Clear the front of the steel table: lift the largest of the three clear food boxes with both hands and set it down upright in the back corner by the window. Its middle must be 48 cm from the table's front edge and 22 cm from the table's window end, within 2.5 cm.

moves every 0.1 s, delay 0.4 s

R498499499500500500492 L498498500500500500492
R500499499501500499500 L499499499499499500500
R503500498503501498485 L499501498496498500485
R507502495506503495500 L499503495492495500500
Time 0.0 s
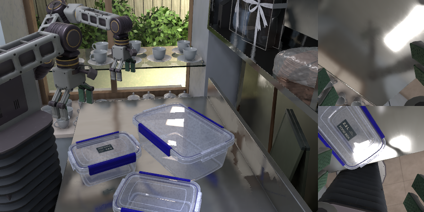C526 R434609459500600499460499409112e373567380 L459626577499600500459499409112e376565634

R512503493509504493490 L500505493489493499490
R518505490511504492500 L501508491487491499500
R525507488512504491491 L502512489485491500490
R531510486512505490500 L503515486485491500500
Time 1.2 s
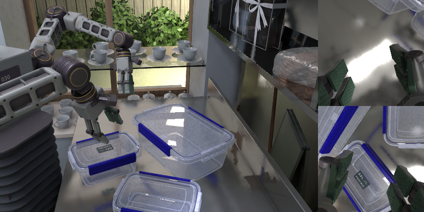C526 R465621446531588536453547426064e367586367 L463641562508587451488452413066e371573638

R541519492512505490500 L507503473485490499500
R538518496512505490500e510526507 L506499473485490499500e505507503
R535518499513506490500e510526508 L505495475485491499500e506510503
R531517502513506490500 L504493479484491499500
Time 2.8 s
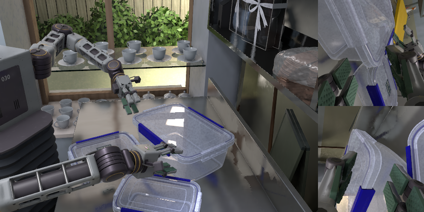C526 R509643444570537561472593475054e374623373 L472643534540538416516407466056e371595643

R497497500 L497496499
hold
hold
hold
R504502503 L503502496499500500500
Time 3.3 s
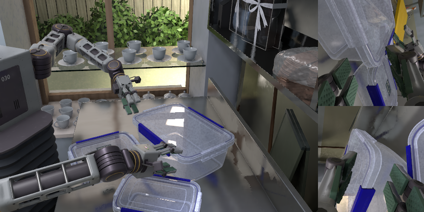C526 R508643444570537561472593475054e374622373 L472643534539538416516407466056e371595643

R510505507 L507506491e518513500
R514509511500501501500 L510509486
R516511514 L510510484
R514509512 L507509484
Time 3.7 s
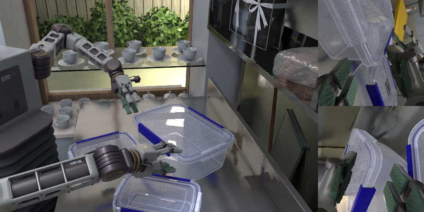C526 R508643444570537561472593475054e375623373 L472643534539538416516407466056e372595643

R509505509500500499460 L505506486500500500460
R505502506500500499460 L502502491500500500460
R502501503500500500460 L501500495500500499460
R500499502500500500464 L500499497500500499460
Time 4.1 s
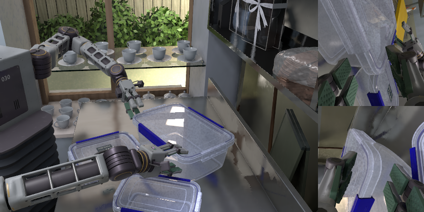C526 R515648450570538561471592475054e381625380 L476647528539537416516407467056e382599643

L499498498500500500469
R499499501
L499497499
R498495501 L498494499
